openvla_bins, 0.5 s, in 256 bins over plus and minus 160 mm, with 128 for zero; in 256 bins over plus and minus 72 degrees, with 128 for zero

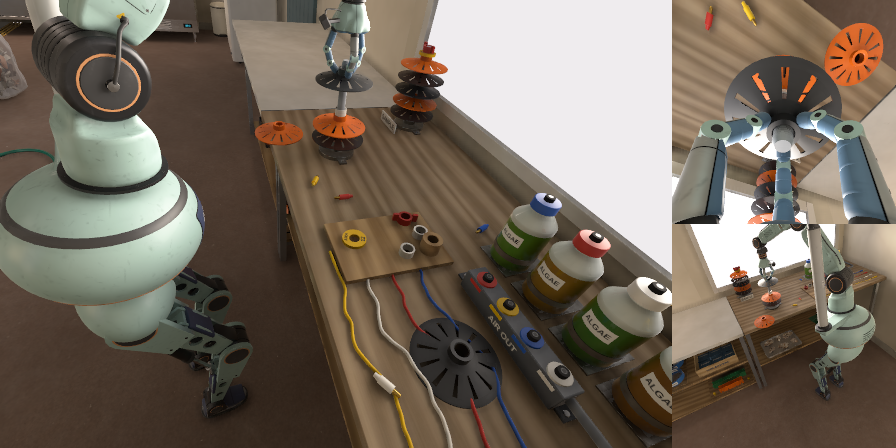R 25 -408 861, -10 73 67, -27 -67 69, 35, tips 0 -26 146, 22 12 146, -22 12 146. Base. Camera 1324, 10 -73 -67

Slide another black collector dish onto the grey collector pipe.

124 156 153 135 127 130 35 128 128 128 128 128 128 128 129 128 128 128 128
